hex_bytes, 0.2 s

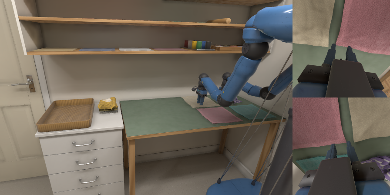R 690 550 1362, 1 100 -1, -21 1 98, 32. L 475 550 1316, 0 100 -1, 21 -1 -98, 32. Base. Camera 620, 1 36 93, 100 -2 0

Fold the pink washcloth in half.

81A8138D98318127FFA977F37D88C97C280F81CA7F8007FC7FF
